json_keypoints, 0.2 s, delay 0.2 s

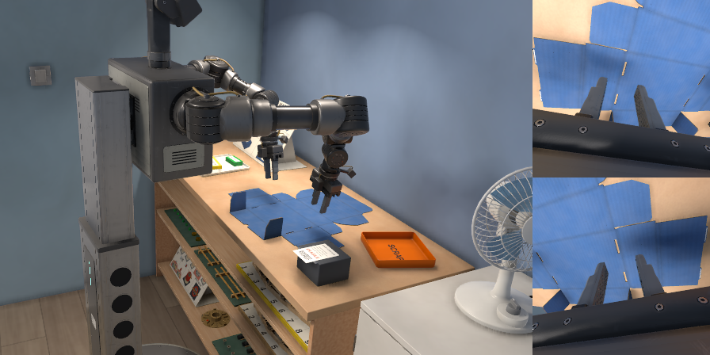R 559 -136 903, -1 24 -97, 0 -97 -24, 40. L 560 160 903, -1 -24 -97, 1 -97 24, 40. Base. Camera -500 -1391 1629, 52 77 -36, 84 -54 6
{"right": {"points": [560.0, -164.7, 1019.5, 559.3, -107.2, 910.0, 559.3, -165.6, 895.9]}, "left": {"points": [560.8, 188.8, 1019.5, 559.8, 131.1, 910.1, 559.3, 188.9, 895.8]}, "base": [0.0, 0.0, 0.000]}

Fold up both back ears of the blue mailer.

{"right": {"points": [621.6, -180.5, 984.7, 621.6, -139.7, 867.9, 621.7, -199.5, 862.5]}, "left": {"points": [621.1, 204.6, 985.0, 620.8, 163.8, 868.3, 620.5, 223.1, 862.8]}}
